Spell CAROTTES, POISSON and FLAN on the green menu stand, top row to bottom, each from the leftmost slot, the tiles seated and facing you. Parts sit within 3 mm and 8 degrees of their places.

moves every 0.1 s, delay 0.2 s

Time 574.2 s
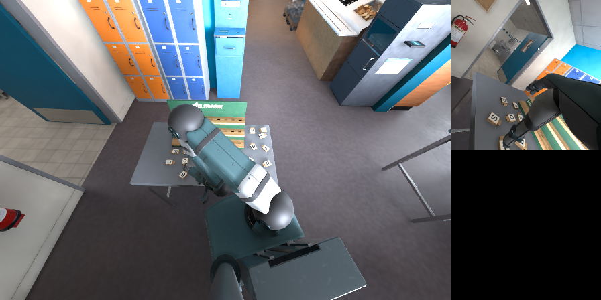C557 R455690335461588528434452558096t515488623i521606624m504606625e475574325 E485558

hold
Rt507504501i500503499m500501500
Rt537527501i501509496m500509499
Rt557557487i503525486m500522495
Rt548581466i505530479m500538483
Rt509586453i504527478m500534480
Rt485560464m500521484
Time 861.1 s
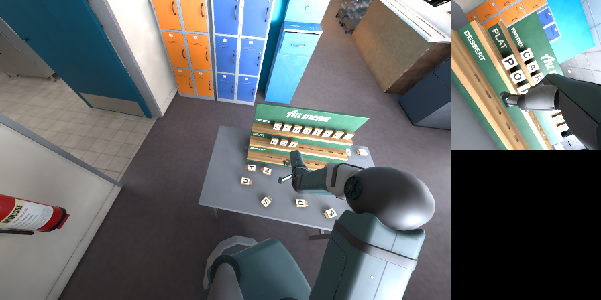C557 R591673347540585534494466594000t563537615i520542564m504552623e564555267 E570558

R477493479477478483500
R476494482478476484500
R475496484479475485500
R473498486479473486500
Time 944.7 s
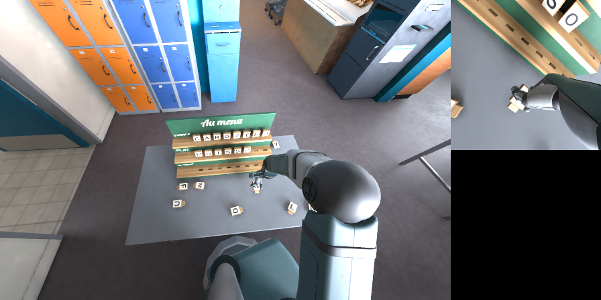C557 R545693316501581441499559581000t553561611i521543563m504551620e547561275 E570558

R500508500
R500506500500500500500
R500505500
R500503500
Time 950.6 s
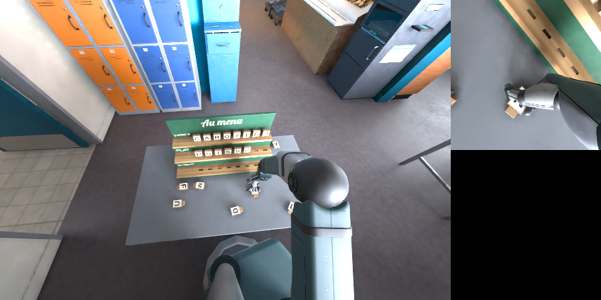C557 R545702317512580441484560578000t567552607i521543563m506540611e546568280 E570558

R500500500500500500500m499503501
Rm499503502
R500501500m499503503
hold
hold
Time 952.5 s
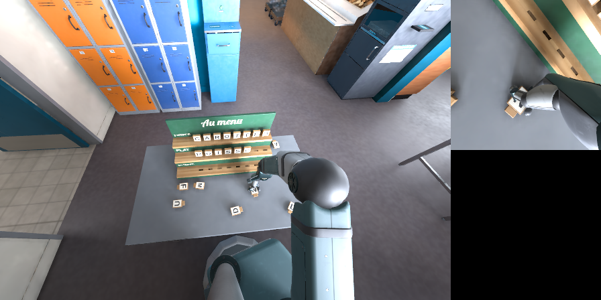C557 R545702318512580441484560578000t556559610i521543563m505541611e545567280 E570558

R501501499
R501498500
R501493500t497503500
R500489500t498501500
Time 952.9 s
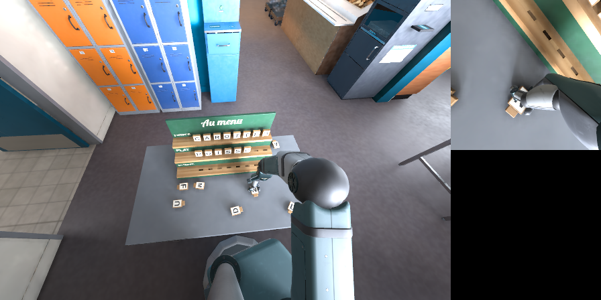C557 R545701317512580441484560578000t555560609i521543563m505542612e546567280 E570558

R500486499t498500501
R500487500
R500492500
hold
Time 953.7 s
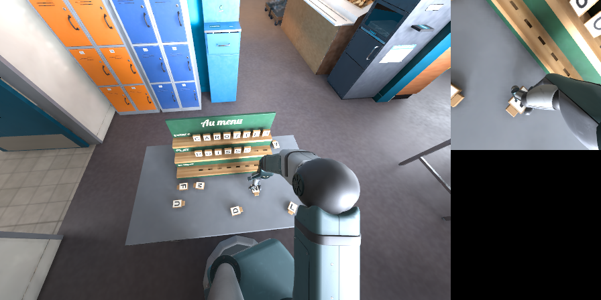C557 R545696317512580441484560578000t554561609i521543563m505542612e545563277 E570558

Rt493505499m498505503
Rt493504500m499504503
Rm499502502
Rt496501501m501498500
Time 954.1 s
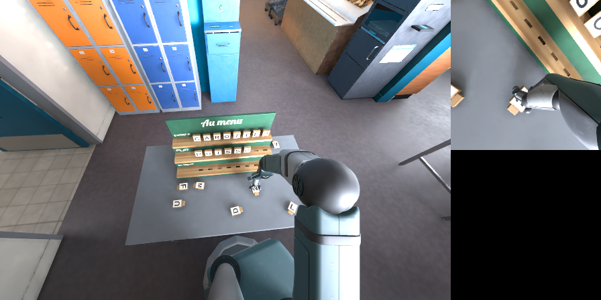C557 R545696317512580441484560578000t550564609i521543563m503549617e545563277 E570558

hold
hold
hold
hold
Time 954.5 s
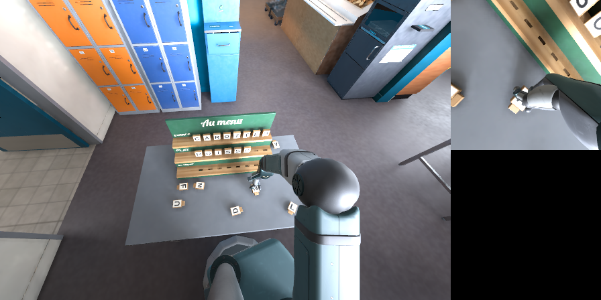C557 R545696317512580441484560578000t549563610i521543563m502551619e545563277 E570558

R500502500
R500505500
R500507500
R500506500
R500505500
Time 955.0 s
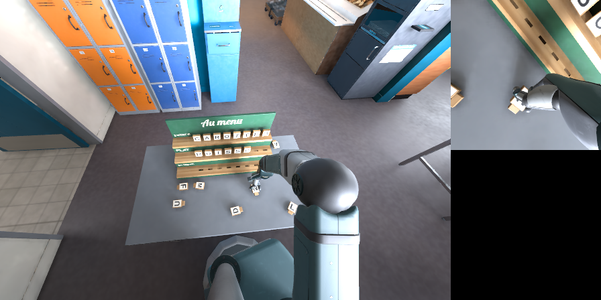C557 R545697317512580441484561578000t550563610i521543563m502551619e545564278 E570558

hold
R500502499
hold
hold
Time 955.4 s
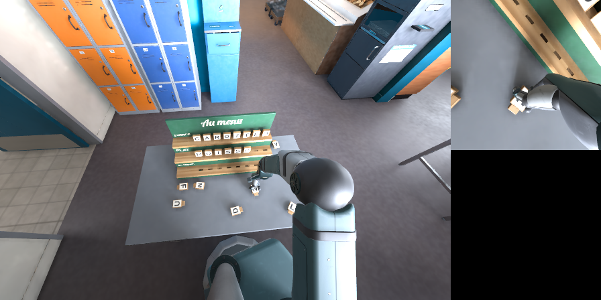C557 R544699317512580441484560578000t550563610i521543563m503550619e545565278 E570558

hold
Rt506490504m501498500
Rt505490504
Rt503489505
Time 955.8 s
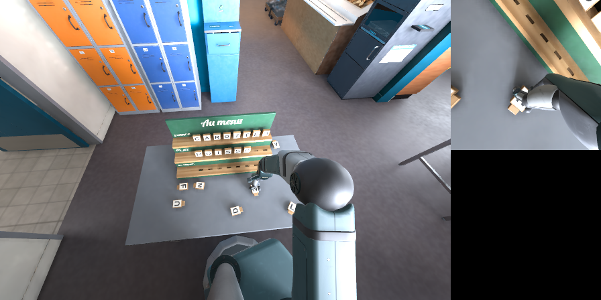C557 R544699317512580441484560578000t550563610i521543563m503550618e545565278 E570558

Rt504489504m500499500
Rt503494501
Rt502496500
Rt501496501
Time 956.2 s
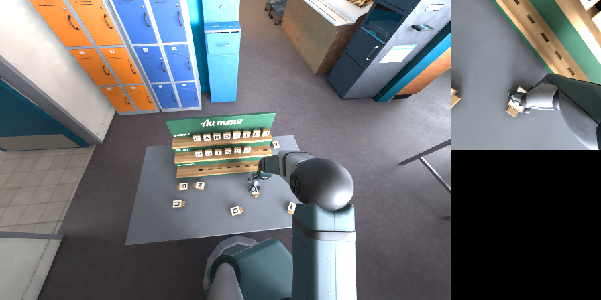C557 R544699317512580441484560578000t557549616i521543563m504548618e545565278 E570558

Rt501497501
hold
Rt501498500
Rt501497500
hold
R501498501t504503497
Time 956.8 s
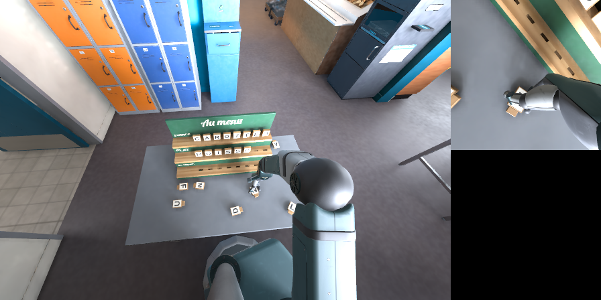C557 R544699317512580441484560578000t559544617i521543563m504548618e545565278 E570558

R501491504
R501484509t503504497
R502481518t503503497
R504482525500501500500t503502497
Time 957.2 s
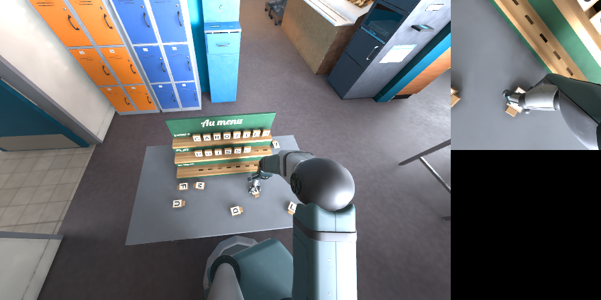C557 R545697318512580441484560578000t562545614i521543563m504548618e546564277 E570558

R504486525t503502497
R503490519t503503497
R501494510t502503498
hold
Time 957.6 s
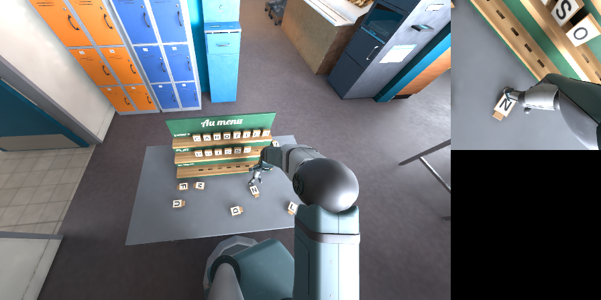C557 R546690327511580441485560578000t566548610i521543563m504548618e546565278 E570558

Rt500501499
R500500500
hold
Rt499501499
Rm501494494
Rt499501499
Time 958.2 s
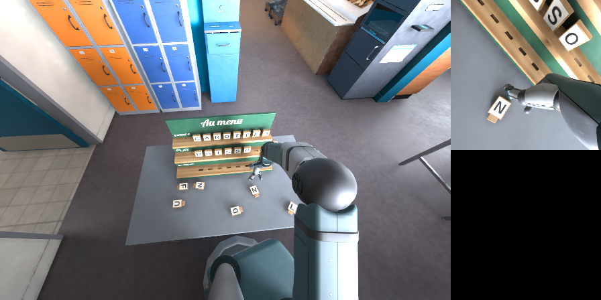C557 R546689329512580441485560578000t567551608i521543563m504548618e546565278 E570558

Rt499502499m500495495
hold
Rt499502499
hold
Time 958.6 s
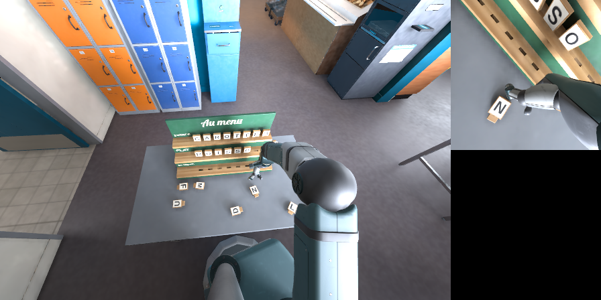C557 R546689329512580441485560578000t566553607i521543563m505541612e546565278 E570558

hold
Rt499501499
Rt499501499
Rt499501499
Rt499502499
hold
Rt499502499
R500500498t501498500
R500501492500498500500
R499503485500496500500t501498500
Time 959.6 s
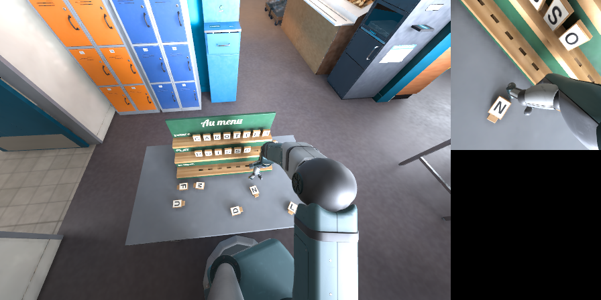C557 R546689329512580441485560578000t563557604i521543563m505541612e546565278 E570558

R498506479500494500500
R498509477500493500500
R499513481500494500500t500501500
R500517486500496500500
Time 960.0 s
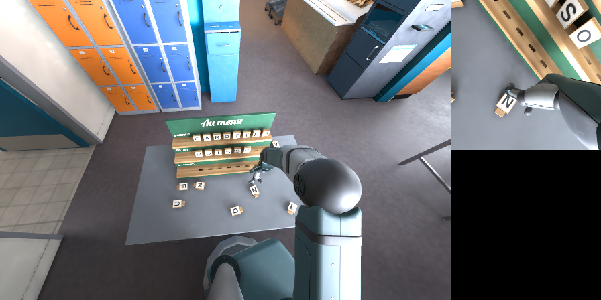C557 R546692321516580442479560577000t564555605i521543563m505541612e546562277 E570558

R500518492
R500516497500499500500
R500512500
R500509500t500499500
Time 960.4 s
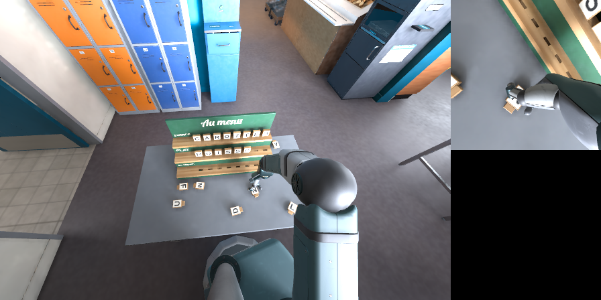C557 R546698318518580443476560576000t564556605i521543563m505541612e546565278 E570558

R499506499
R498504499500499500500
R497503499
R498502499t500501500
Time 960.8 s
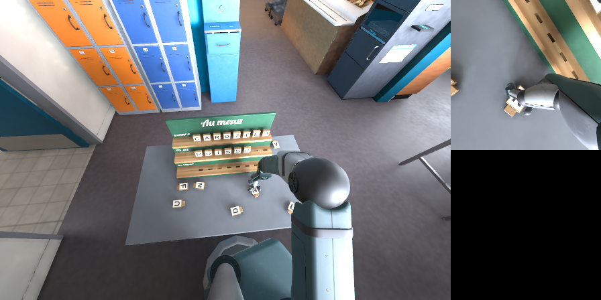C557 R545702318519580443475560576000t564555605i521543563m505541612e545567280 E570558

R499502499
Rm500501500
R500501500m500502501
R500501500t500499500m500503502
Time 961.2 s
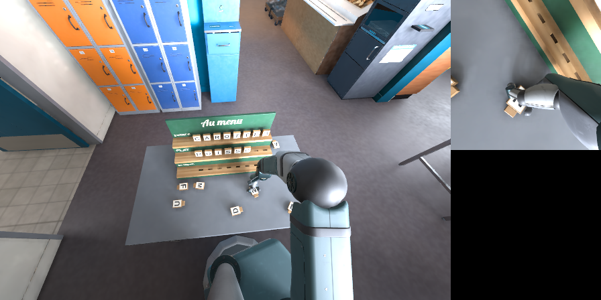C557 R545702318519580443475560576000t564555605i521543563m505540611e545568280 E570558

Rm500504502
Rm500504503
Rt492507501
Rm500505504
Rt492507500
Rt492507499
Rt492507499
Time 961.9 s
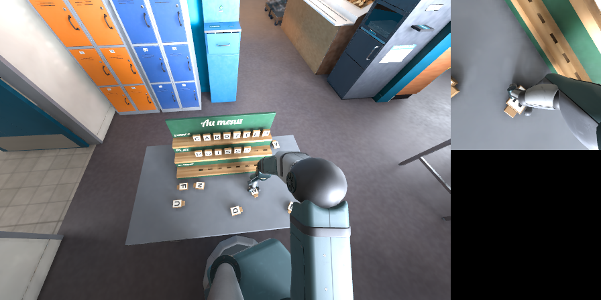C557 R545702318519580443475560576000t558560606i521543563m505540611e545568280 E570558

Rt492507500
hold
Rt494504499m500502502
hold
